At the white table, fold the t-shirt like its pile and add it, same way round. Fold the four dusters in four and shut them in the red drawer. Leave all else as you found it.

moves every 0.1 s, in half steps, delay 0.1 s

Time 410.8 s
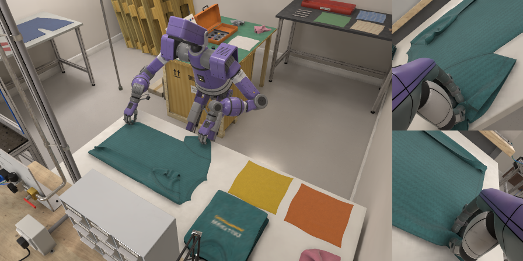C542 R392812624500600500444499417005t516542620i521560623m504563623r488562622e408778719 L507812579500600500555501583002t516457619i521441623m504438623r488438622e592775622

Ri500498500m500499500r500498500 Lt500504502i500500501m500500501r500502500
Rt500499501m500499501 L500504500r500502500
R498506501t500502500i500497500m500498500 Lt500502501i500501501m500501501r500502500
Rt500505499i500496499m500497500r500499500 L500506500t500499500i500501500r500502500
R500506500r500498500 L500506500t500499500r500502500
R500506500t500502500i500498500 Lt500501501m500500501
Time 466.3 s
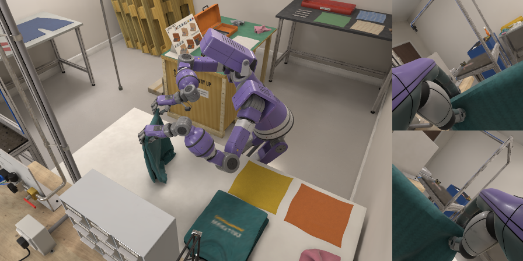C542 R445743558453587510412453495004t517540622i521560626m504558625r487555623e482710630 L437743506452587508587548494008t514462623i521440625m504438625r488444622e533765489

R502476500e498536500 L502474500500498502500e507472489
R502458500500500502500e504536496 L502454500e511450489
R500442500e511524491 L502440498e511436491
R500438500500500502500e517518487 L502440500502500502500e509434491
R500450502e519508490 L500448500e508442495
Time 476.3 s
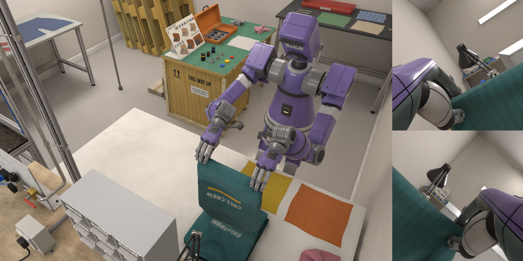C542 R506710443465581453469442424003t519540622i521560626m504558625r487554623e522729545 L549710413466580452539559571007t512462623i522441625m504438625r487444622e624738477

L500500500
hold
hold
hold
hold
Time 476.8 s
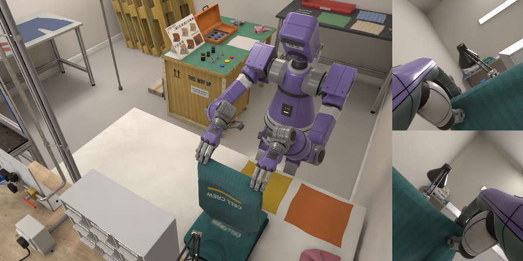C542 R506710443465581453469443424003t519540622i521560626m504558625r487554623e522729545 L549710413466580452539559571007t512462623i522441625m504438625r487444622e624738477

hold
hold
hold
hold
hold
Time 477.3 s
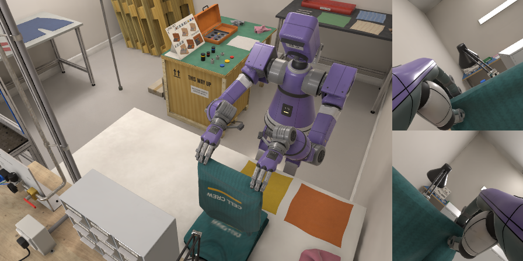C542 R506710443465581453469443424003t519540622i521560626m504558625r487554623e522729545 L549710413466580452539559571007t512462623i522441625m504438625r487444622e624738477

hold
hold
hold
hold
hold
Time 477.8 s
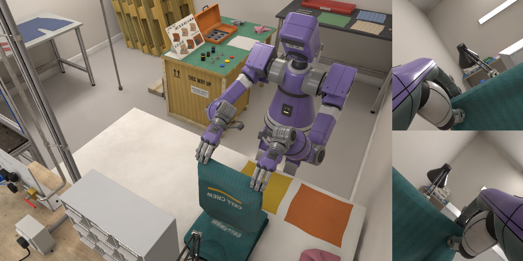C542 R506710443465581453469443424003t519540622i521560626m504558625r487554623e522729545 L549710413466580452539559571007t512462623i522441625m504438625r487444622e624738477

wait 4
R496500493 L496500493
R492502484498500501500 L493502486498500501500e507490486
R486504473497498502500 L488502475e515484475
R484506465497498502500 L485506467497498502500e517478472
R479506459497498502500 L481506462498498504500e515476473
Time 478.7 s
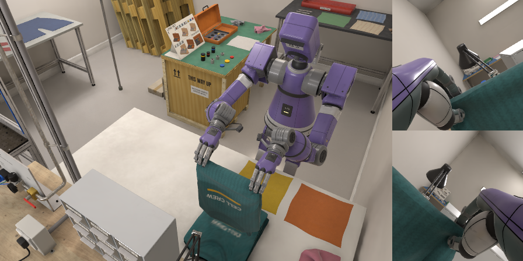C542 R503711439464580452471441425003t519540622i521560626m504558625r487554623e523728542 L547711409465580451539560570007t512462623i522441625m504438625r487444622e626735473

R476508458495498503500 L479510459498500504500e512474475
R478512460495498503500 L478512460495500503500e509474477
R478514460495498503500 L479512461495498503500e505472479
R475514459495500503500 L476512461e500472483
R473514460495500503500 L476514461498500504500e490476490
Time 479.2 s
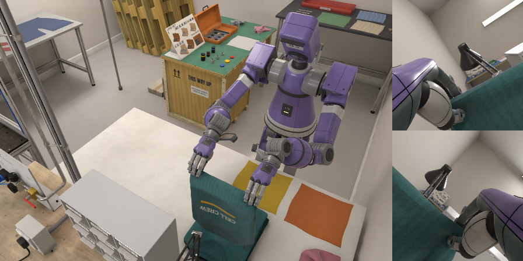C542 R498713428463578449473438426003t519541622i521560626m504558625r487554623e525725538 L541713399464577448536563569007t512462623i522441625m504438625r487444622e628729468

R471518457 L472516456498500504500
R470516453497500502500 L469518454497500502500
R470522455497500502500 L470522455497500502500
R473526460 L473524460497500502500
R481528472497500502500 L480526470497500502500
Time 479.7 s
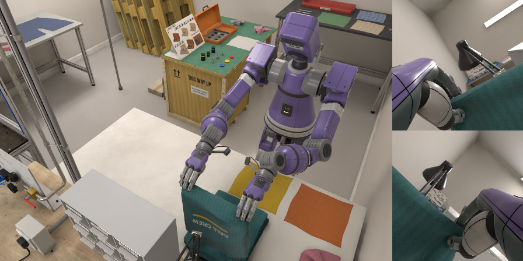C542 R490718416462576447474436428003t519541622i521560626m504558625r487554623e529719530 L534718387463576446535565568007t512462623i522441625m504438625r487444622e622721467

R488530482 L488532482497500502500
R496542493498500501500 L494542494
R502544503 L502546503
R507548510 L507546510
R510540515 L511542517
